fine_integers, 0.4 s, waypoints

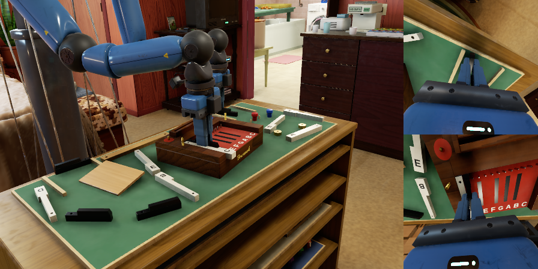R 612 -69 80, 1 4 -100, 0 100 4, 10. L 437 273 41, 0 -1 -100, -9 100 -1, 9. Base. Camera 1075 -720 423, -54 75 -38, 82 57 -5
61242,-6875,8007,-72,31348,699,983,43720,27262,4071,-1383,31369,-83,934,0,0,0

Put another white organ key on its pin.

61165,-6898,7972,-77,31348,697,2483,43786,27174,5534,-698,31389,-84,0,3,6,-2
